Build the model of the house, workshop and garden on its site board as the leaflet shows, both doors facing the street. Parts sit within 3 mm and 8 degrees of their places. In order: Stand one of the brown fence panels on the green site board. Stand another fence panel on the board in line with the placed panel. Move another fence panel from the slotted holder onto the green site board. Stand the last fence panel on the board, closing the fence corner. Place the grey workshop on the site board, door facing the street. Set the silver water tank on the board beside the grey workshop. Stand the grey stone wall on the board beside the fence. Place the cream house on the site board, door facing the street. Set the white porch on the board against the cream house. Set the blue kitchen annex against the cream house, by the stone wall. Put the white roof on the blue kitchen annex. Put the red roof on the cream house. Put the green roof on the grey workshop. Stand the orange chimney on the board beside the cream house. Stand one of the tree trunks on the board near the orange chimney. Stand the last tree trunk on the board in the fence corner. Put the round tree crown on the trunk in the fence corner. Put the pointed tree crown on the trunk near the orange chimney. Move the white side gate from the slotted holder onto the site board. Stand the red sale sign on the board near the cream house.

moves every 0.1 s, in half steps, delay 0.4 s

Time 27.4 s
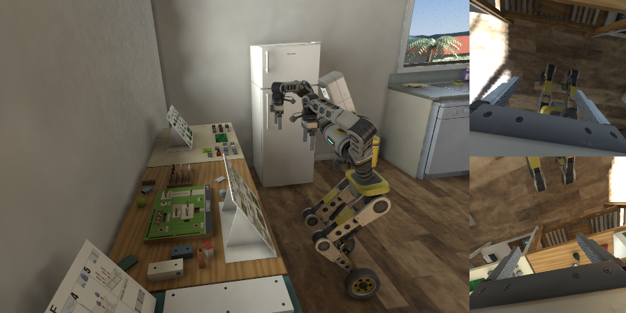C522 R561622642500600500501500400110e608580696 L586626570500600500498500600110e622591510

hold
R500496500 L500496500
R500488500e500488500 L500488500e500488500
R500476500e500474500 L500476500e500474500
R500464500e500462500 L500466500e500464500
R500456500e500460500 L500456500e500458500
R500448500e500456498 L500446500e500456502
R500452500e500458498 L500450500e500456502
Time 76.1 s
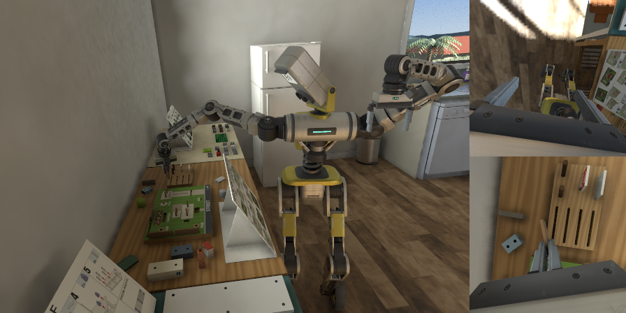C522 R401665598485594531589499546005e473581588 L631582482500600500400500508110e694547512

R497494453501460498500
R497494453500462500500e504500508
R499494453500462500500e507502511
R498494451500462500500
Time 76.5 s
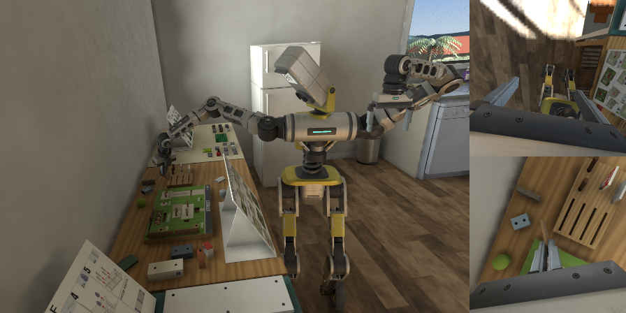C522 R401663588477594525572499570005e475577590 L631582482500600500400500508110e694547512

R498496451500462500500
R498496451500460500500
R500496451500460500500
R498496451500462500500
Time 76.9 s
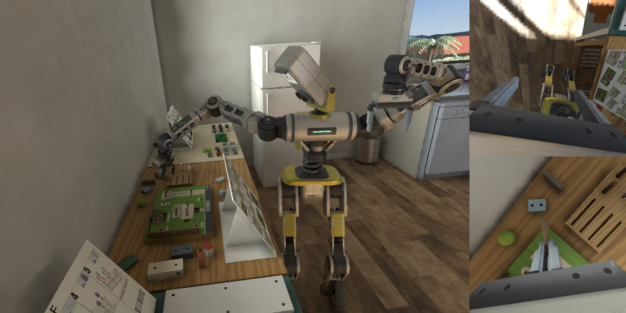C522 R400661578471594518548498588005e476576591 L631582482500600500400500508110e694546512

R498498451500462500500
R501500449500462500500
R501500449500462500500
R500498451500462500500
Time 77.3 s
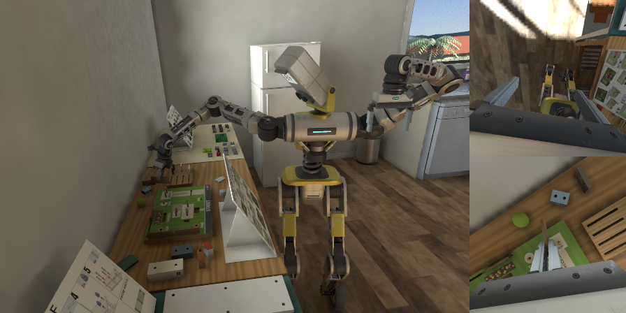C522 R400660567467594509520498598005e476577591 L631582482500600500400500508110e694547512

R500498451500462500500e492518497
R500500451500460500500e491518495
R500500451502460501500e490518492
R500500451502462501500
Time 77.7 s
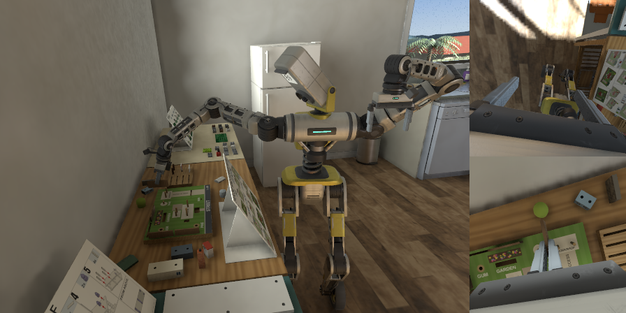C522 R400660556466594499491498600005e475578590 L631582482500600500400500508110e694547512

R502500452500462500500
R502500450500462500500
R502500450500462500500
R501502449500460500500
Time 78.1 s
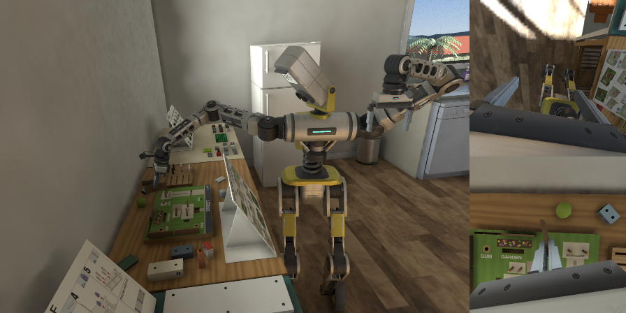C522 R400660545467594490462497593005e473581589 L631582482500600500400500508110e694546512

R502502452500460500500
R502502452500462500500
R502504452499462502500
R502504452499462502500
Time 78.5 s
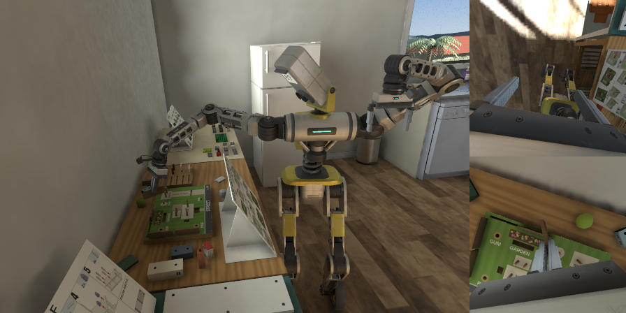C522 R400660534472594481437497578005e471585586 L631582482500600500400500508110e694546512

R502504452502462501500
R502504452502460501500
R504506453500460500500
R504508453500462500500
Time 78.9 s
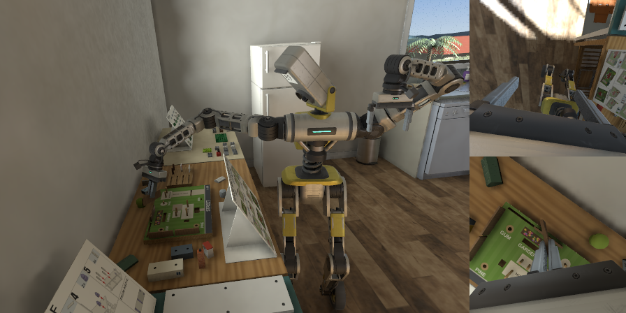C522 R401661524478594474417496556005e468588581 L631582482500600500400500508110e694546512

R504508453499462502500
R503510454499462502500
R502512452499462502500
R502516450500466500500
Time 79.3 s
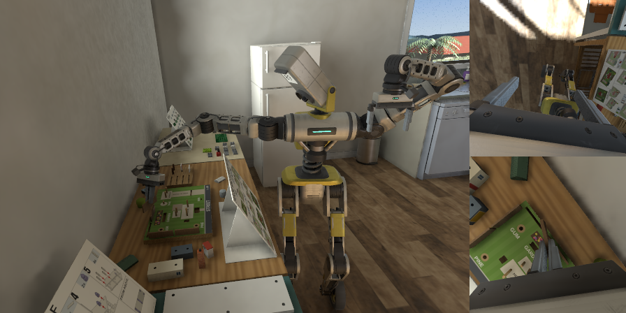C522 R401662513486594469405496529005e465592574 L631582482500600500400500508110e694546512

R502522452502474501500
R501526466502484501500
R500524481
R500514494499498502500
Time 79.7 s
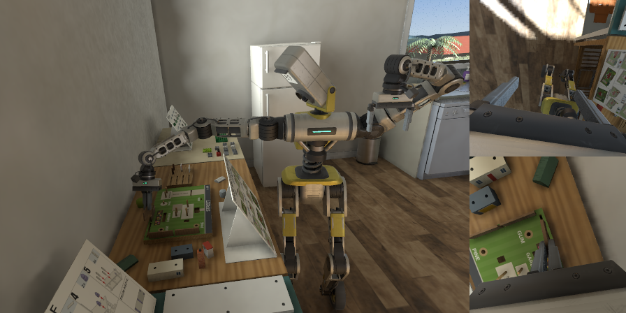C522 R402664503495594466400495501005e462595563 L631582482500600500400500508110e694546512

hold
hold
hold
R500514500
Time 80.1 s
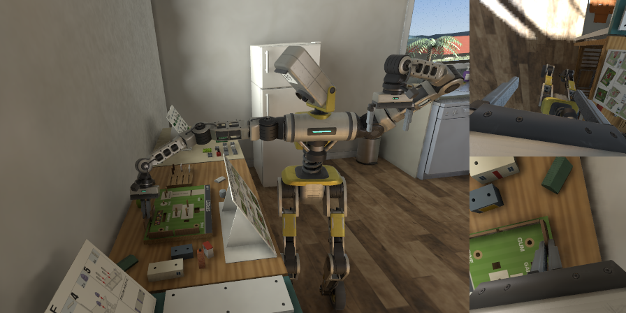C522 R402669496498594466401495491005e461598553 L631582482500600500400500508110e694546512

R500530500
R501534498
R498528499
R499522502
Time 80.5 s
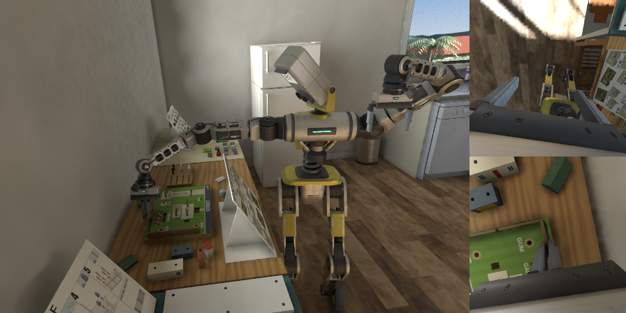C522 R402670496498594466401494491005e461598553 L631582482500600500400500508110e694546512

R500518500
R500514500
R500512500
R500512500
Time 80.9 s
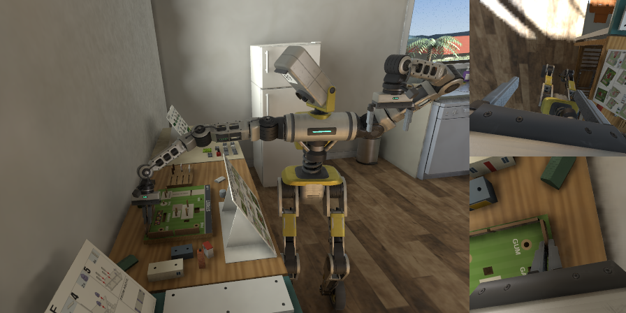C522 R402677496498594466401494491005e461599550 L631582482500600500400500508110e694546512

R500512500
R500510500
R500508500
hold
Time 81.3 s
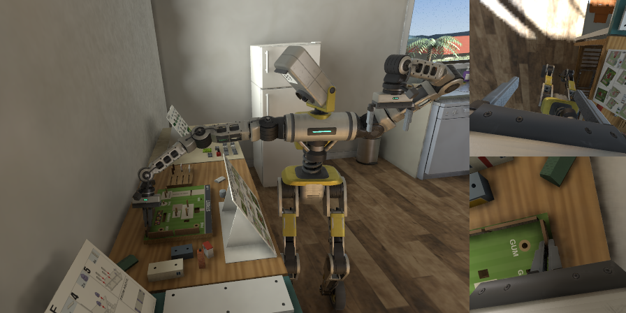C522 R402680496498594466401494491005e461601548 L631582482500600500400500508110e694546512

hold
R500500500501500498500
hold
hold
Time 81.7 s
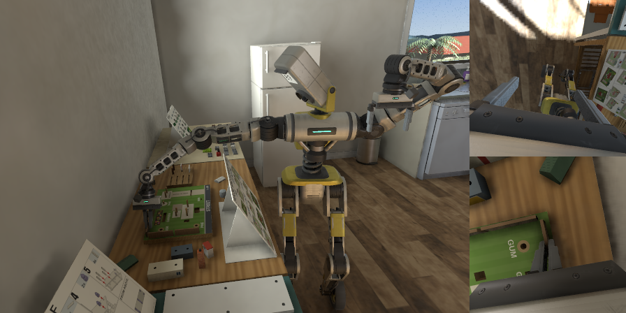C522 R402682496498594466401494491005e461602547 L631582482500600500400500508110e694546512

R500500500500500500511
hold
hold
hold
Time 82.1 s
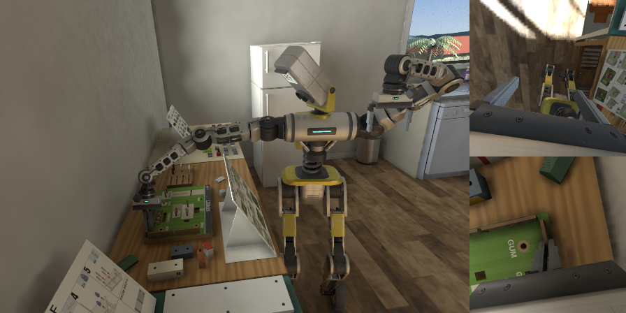C522 R402681496498594466401495491005e461602547 L631582482500600500400500508110e694546512

R501498498
R501486498
R503470499
R511456493
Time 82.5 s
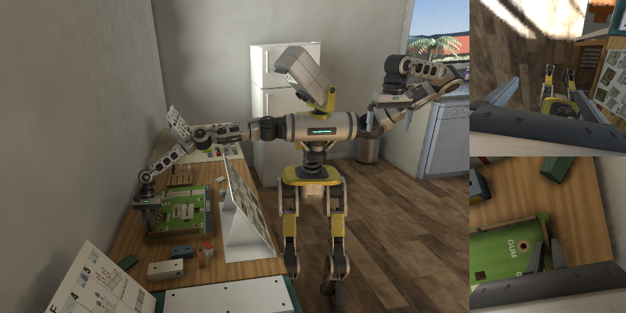C522 R402682496498594466401495491016e461602547 L631582482500600500400500508110e694546512

R526450479504498499500
R548462459511498499500
R566480444517496500511
R575492437519496500500
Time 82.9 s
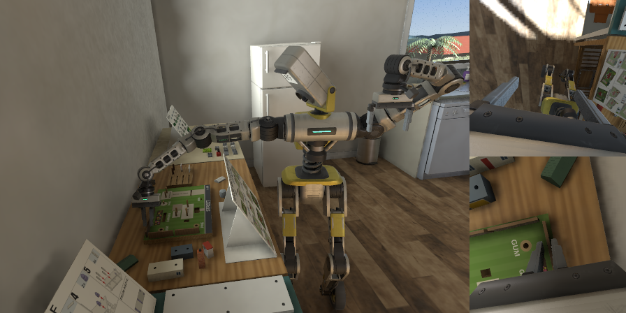C522 R402677496498594466401495491016e461600548 L631582482500600500400500508110e694546512

R577500436519496500540
R577504436520496498533
R577508436520494498538
R575516437519494500500e506502432
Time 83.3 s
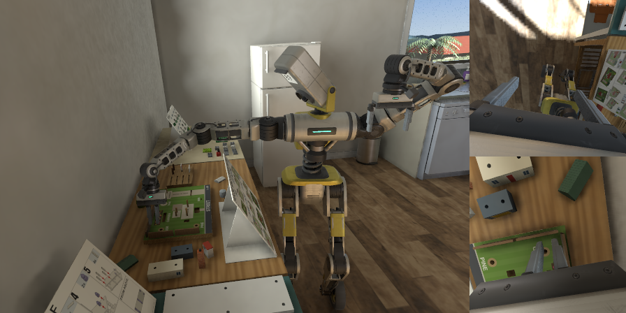C522 R414670487499597475401496488027e461598552 L631582482500600500400500508110e694546512

R571522440519496500513
R557526452515496499500
R541534466511498499500
R524532481506498500500
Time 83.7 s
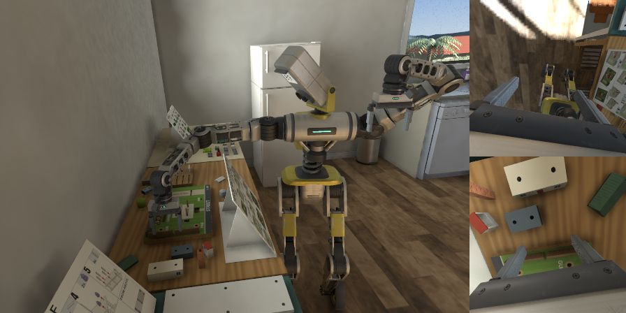C522 R431672472500599489401498484094e462599543 L631582482500600500400500508110e694546512

R511526491
R503514499500500500500
hold
hold
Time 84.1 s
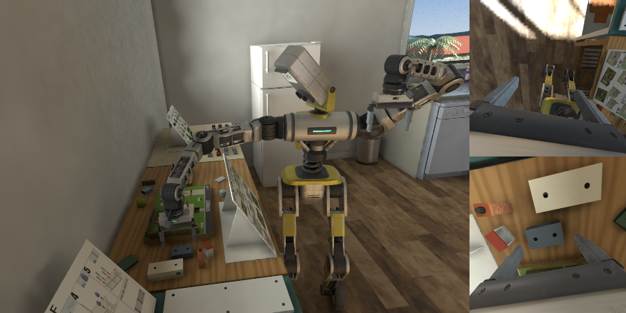C522 R442678463500600499402500482102e464601529 L631582482500600500400500508110e694546512

R500512500
R500524500
R500530500
R500528500
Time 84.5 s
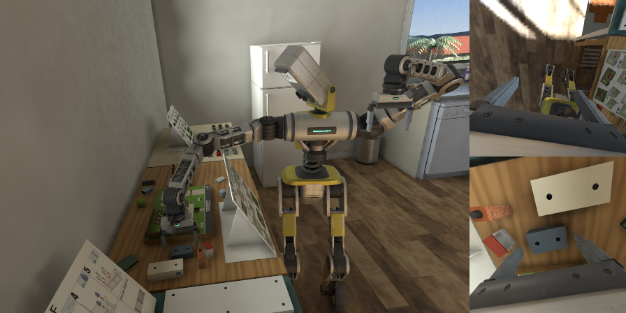C522 R442680462500600500402500482102e465602527 L631582482500600500400500508110e694546512

R500522500
R500516500
R500510500
R500506500
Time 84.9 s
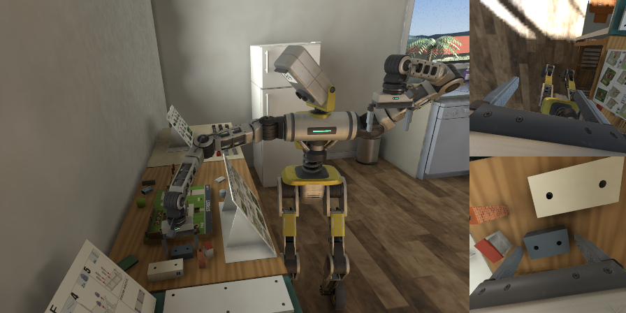C522 R442685462500600500402500482102e466604526 L631582482500600500400500508110e694546512

hold
hold
R500500500500500500460
R500500500500500500460
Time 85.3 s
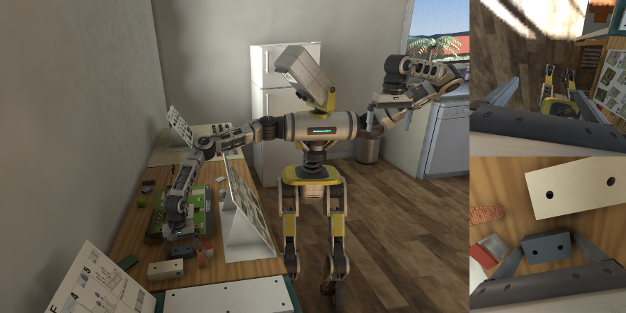C522 R442688462500600500402500482102e467605524 L631582482500600500400500508110e694546512

R500500500500500500460
R500500500500500500490
R500500500500500500490
R500500500500500500490
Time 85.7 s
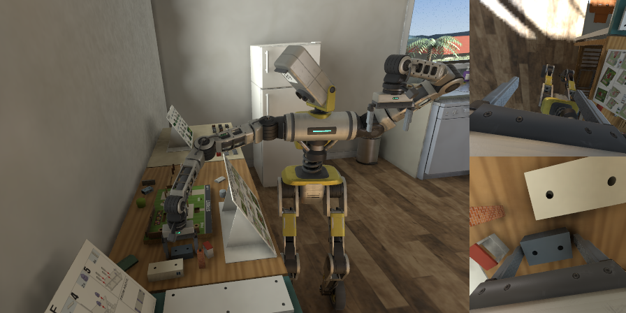C522 R442689462500600500402500482082e467605524 L631582482500600500400500508110e694546512

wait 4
R500484500
R499466504500502500500
R493448521500510500500
R486438542500518500500
R480446559500526500500
R476460568501532498500
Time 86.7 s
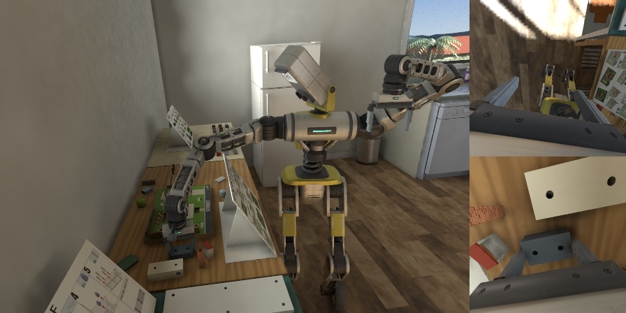C522 R442688462500600500402500481079e466605525 L631582482500600500400500508110e694546512

R475472572501536498500
R473478573500536500500
R474482576502536501500
R473486578500536500500e501496566
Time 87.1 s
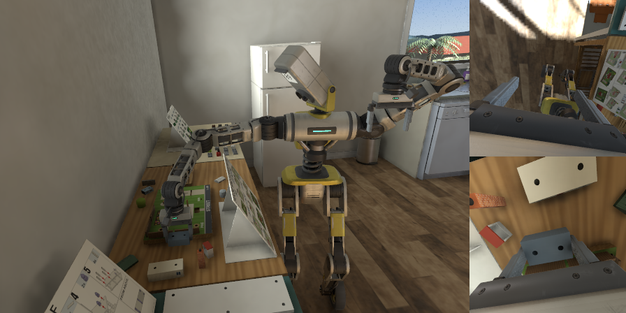C522 R440676470500600500400500494079e463600536 L631582482500600500400500508110e694546512

R473488578500536500500e504498563
R473490578501536498500e506500561
R474490576501536498500e508500558 Le497500501
R473492578500536500500
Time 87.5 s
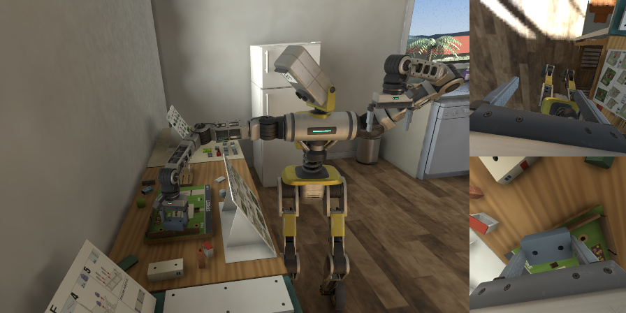C522 R434671487500600500402500521079e461597551 L631582482500600500400500508110e694546512

R471494577500536500500
R471496577502536501500
R472496575502536501500e513498547
R473496578500536500500e516502546
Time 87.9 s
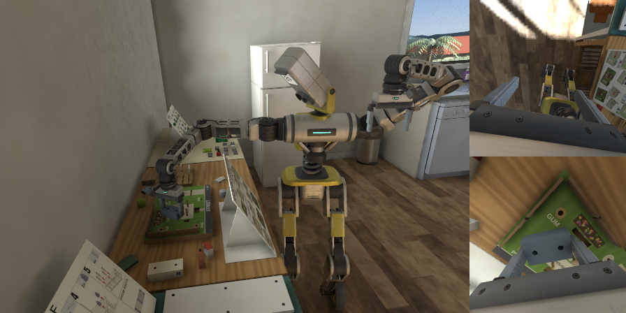C522 R428668503501600500412501547079e462597565 L631582482500600500400500508110e694547512

R473498578500536500500e515500541
R473500578500536500500e517498537
R473500578502536501500e516498533
R473500578502536501500e515500531
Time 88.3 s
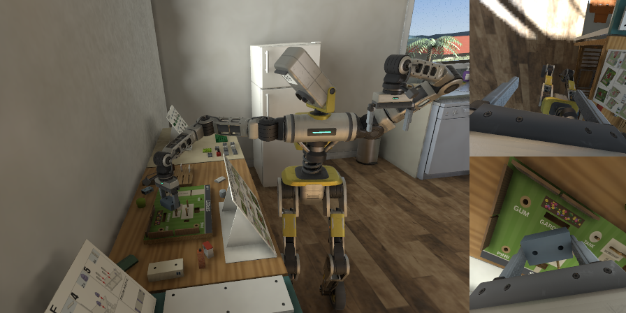C522 R422667520500600500428500569079e465596575 L631582482500600500400500508110e694547512

R473500578500536500500
R473502578500536500500
R473504578500536500500
R472506575500534500500
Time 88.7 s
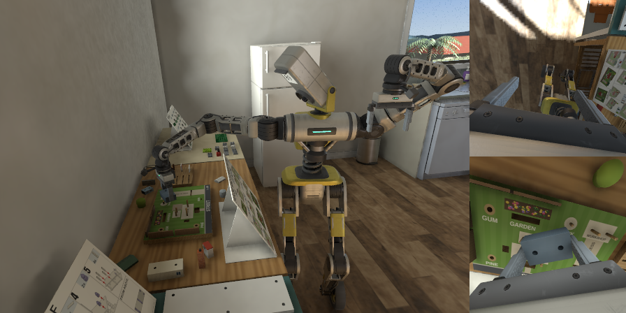C522 R416667537500600500450500586079e469596584 L631582482500600500400500508110e694546512

R474510569502528501500
R479512560502520501500e504514506 Le498500499
R486514542500510500500e505516504
R492514525
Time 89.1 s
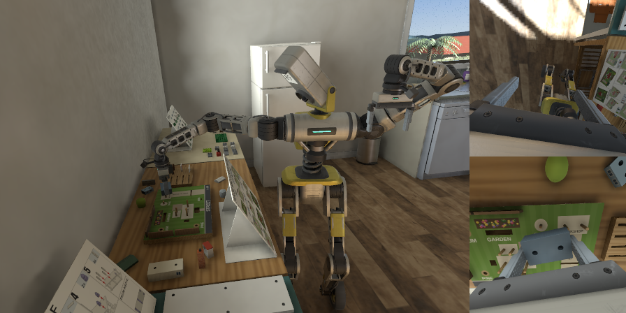C522 R410668554500600500475500597079e471595589 L631582482500600500400500508110e694546512

R497510509
R499504502
hold
hold
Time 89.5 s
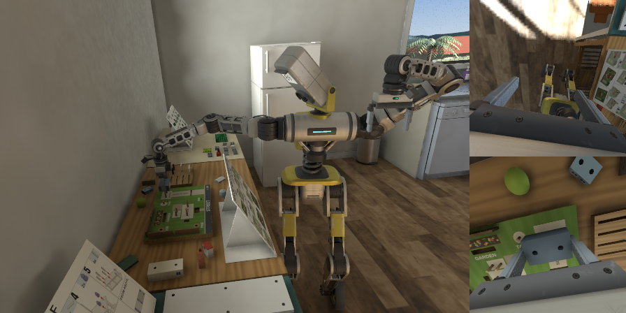C522 R406670567500600500491500600079e472598590 L631582482500600500400500508110e694546512

R500506500499500502500
R500512500
R500512500
R501512498
R500510500
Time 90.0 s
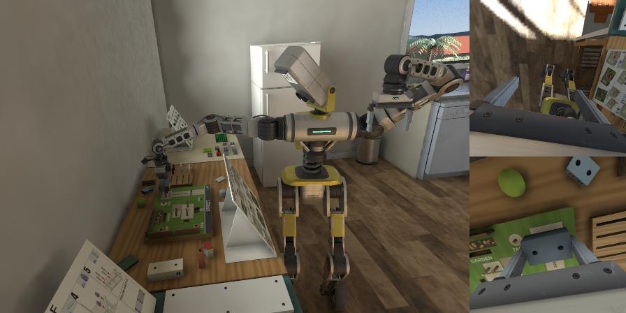C522 R405672568500600500490500600079e472598589 L631582482500600500400500508110e694546512

R500508500
hold
R500504500
hold
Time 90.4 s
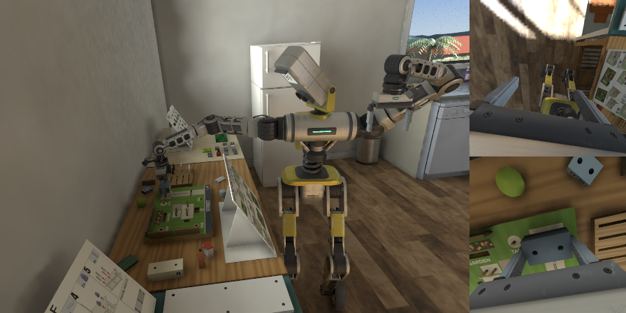C522 R406674568500600500490500600079e472599589 L631582482500600500400500508110e694546512

hold
hold
R500506500
R500512500
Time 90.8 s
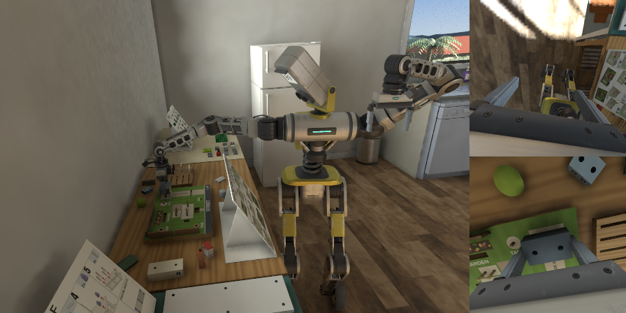C522 R406676568500600500490500600079e472600589 L631582482500600500400500508110e694546512

R500518500
R500520500
R500520500
R500518500
R500512500
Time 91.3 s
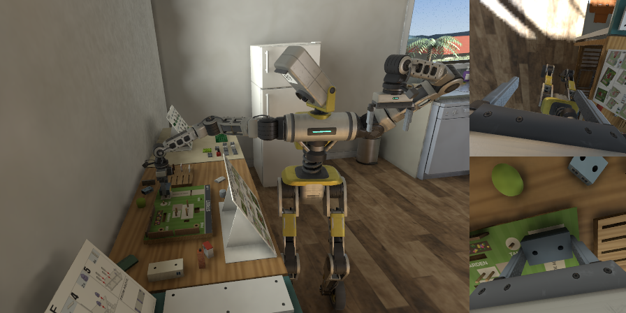C522 R405677568500600500490500600079e471600588 L631582482500600500400500508110e694546512

R501508498
R500504500
hold
hold
